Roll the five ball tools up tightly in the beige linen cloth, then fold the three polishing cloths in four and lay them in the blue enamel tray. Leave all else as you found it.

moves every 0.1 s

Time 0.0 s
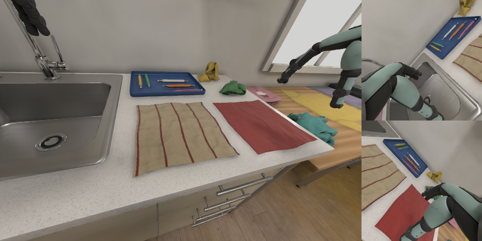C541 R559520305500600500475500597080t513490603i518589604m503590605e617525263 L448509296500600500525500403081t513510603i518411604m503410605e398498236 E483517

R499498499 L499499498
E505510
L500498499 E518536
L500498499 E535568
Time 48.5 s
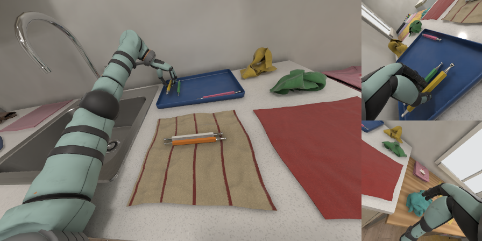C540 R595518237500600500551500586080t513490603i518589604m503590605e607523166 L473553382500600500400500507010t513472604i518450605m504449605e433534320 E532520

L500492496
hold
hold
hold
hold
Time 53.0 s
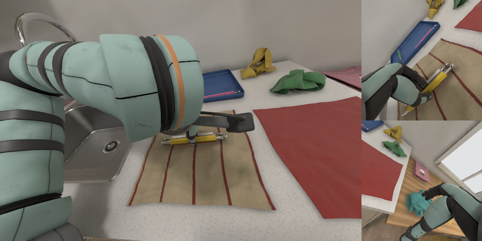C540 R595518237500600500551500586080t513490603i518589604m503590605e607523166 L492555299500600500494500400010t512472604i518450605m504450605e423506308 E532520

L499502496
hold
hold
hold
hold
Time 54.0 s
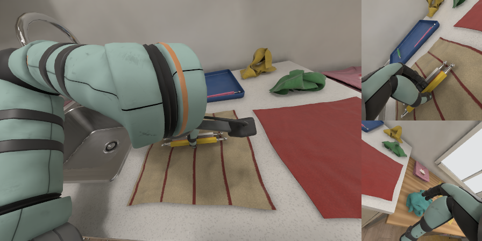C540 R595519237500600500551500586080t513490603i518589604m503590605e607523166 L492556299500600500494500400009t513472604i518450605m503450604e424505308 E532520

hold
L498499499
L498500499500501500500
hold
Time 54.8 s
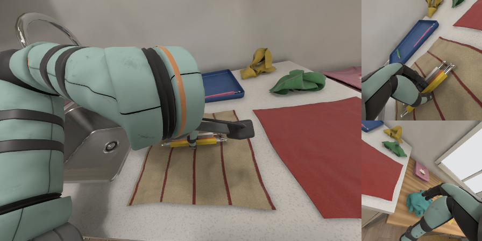C540 R595519237500600500551500586080t513490603i518589604m503590605e607523166 L492556299500600500494500400011t513473604i518450605m503450604e423506308 E532520

Lt500502500i500498500m500498500
Lt500504500i500495500m500496500
Lm500495501
hold
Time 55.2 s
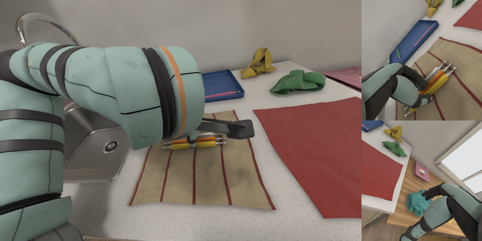C540 R595519237500600500551500586080t513490603i518589604m503590605e607523166 L492556299500600500494500400018t513476604i518445605m503446605e423506308 E532520

Li500498500
Lt500501500
hold
hold
L499495500
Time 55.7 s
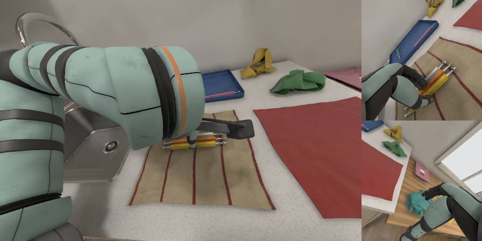C540 R595519237500600500551500586080t513490603i518589604m503590605e607523166 L492556299500600500494500400021t512478604i518443605m503444605e423506308 E532520

L499492500
L499489501
L499487503
L499489506501502500500
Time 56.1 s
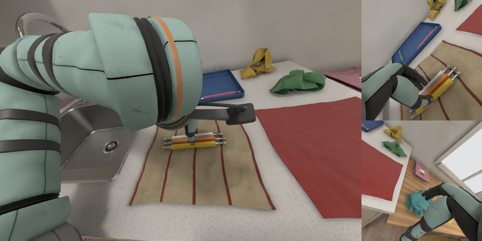C540 R595519237500600500551500586080t513490603i518589604m503590605e607523166 L492551300500600500493500400021t512478604i518443605m503444605e422505307 E532520

L498491511501504500500
L497492519500506500500
L496492525500508499500
L496493528500511499500
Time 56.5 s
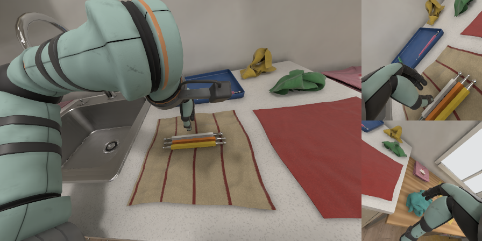C540 R595519237500600500551500586080t513490603i518589604m503590605e607523166 L491549308500600500484500401021t512478604i518443605m503444605e416510308 E532520

L495494530500512500500
L495495530501512500500
L496497528501512500500
L496498525500512500500
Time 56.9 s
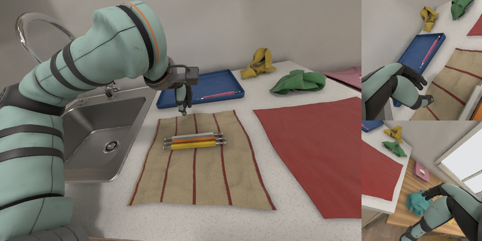C540 R595519237500600500551500586080t513490603i518589604m503590605e607523166 L490547323500600499464499407021t512478604i518443605m503444605e409518309 E532520

L496498523500513499500
L495498522501514499500
L495499522501514500500
L495499523501515500500
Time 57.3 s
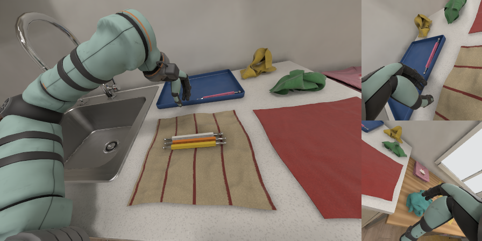C540 R595519237500600500551500586080t513490603i518589604m503590605e607523166 L488547332500600500448500415021t512478604i518443605m503444605e404523309 E532520

L496499523500516500500
L495499523500517500500
L495499523501518500500
L495499523501518499500
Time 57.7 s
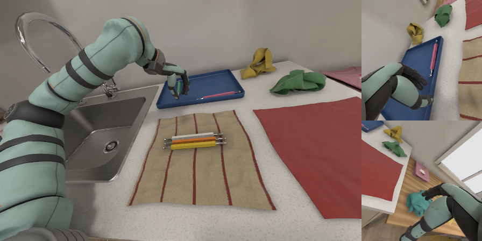C540 R595519237500600500551500586080t513490603i518589604m503590605e607523166 L487547344500600499425500434021t512478604i518443605m503444605e402527309 E532520

L495499523501518499500
L495499522501518500500
L495499522501518500500
L495499521501517500500
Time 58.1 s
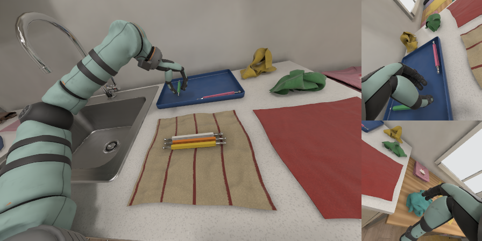C540 R595519237500600500551500586080t513490603i518589604m503590605e607523166 L485548354501600500411500454021t512478604i518443605m503444605e404530311 E532520

L495499520501517500500
L496499520500516500500
L496499520500515501500
L496499519501514501500
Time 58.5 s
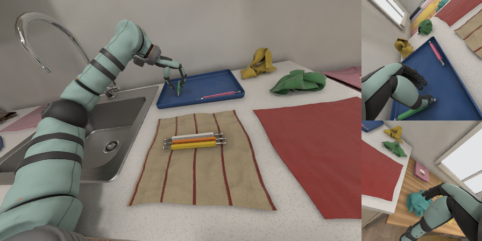C540 R595518237500600500551500586080t513490603i518589604m503590605e607523166 L483548363500600499403500478021t512478604i518443605m503444605e411533315 E532520

L497499517501513500500
L497499516501512500500
L496499516501510500500
L497500515501508500500
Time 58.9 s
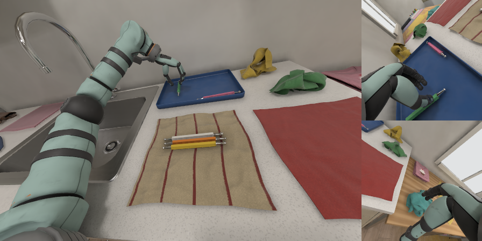C540 R595518237500600500551500586080t513490603i518589604m503590605e607523166 L482548372501600499400501498021t512478604i518443605m503444605e421534318 E532520

L498499513501507500500
L498499512500504500500
L498500511500502501500
L498502510501501501500
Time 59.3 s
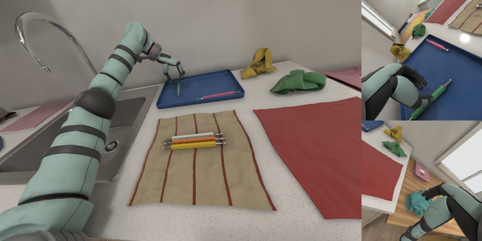C540 R595519237500600500551500586080t513490603i518589604m503590605e607523166 L481549378500600499400500504021t512478604i518443605m503444605e431532320 E532520

L499505509
L499508509
L499510508
L499509505
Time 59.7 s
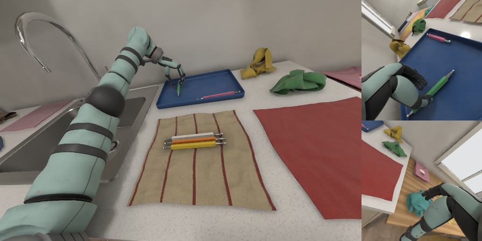C540 R595519237500600500551500586080t513490603i518589604m503590605e607523166 L481553383500600499400500504021t512478604i518443605m503444605e438532320 E532520

L499506502
hold
hold
L499499497
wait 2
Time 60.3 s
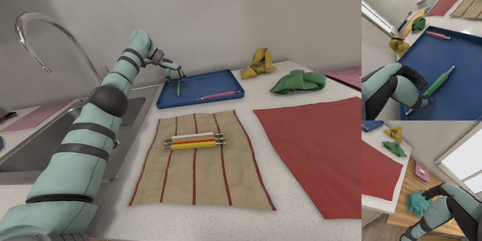C540 R595519237500600500551500586080t513490603i518589604m503590605e607523166 L481555384500600500400500504021t512478604i518443605m503444605e440532320 E532520

hold
L499501497
L500503498
L500505499
L499506498
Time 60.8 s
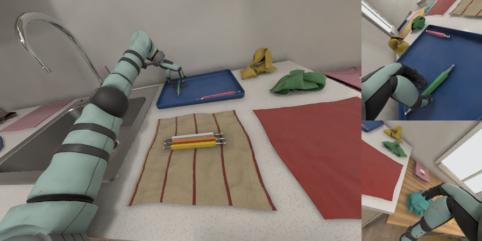C540 R595518237500600500551500586080t513490603i518589604m503590605e607523166 L481556384500600500400500504021t512478604i518443605m503444605e441533321 E532520

L499506497
L499504497
L499501497
L499500497
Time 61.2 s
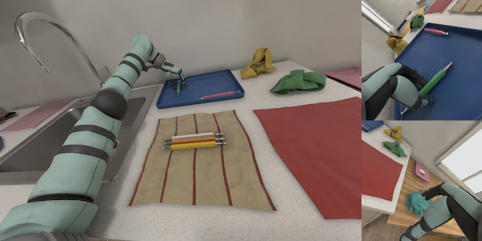C540 R595518237500600500551500586080t513490603i518589604m503590605e607523166 L481558384500600500400500504021t512478604i518443605m503444605e438534321 E532520

hold
hold
Lt500496500i500504500m500505500
hold
Lt500495500i500505500m500505500
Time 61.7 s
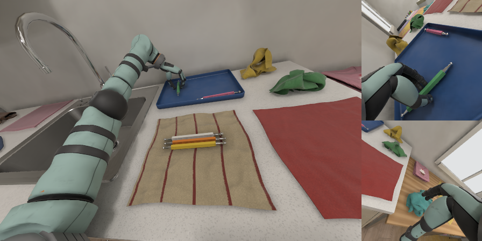C540 R595519237500600500551500586080t513490603i518589604m503590605e607523166 L481558384500600500400500504017t512476604i518446605m503447605e438535321 E532520

Lt500496500i500505500m500505500
Lt500496500i500505500m500505500
Li500505500m500505500
Lt501497499i500501499m500501499
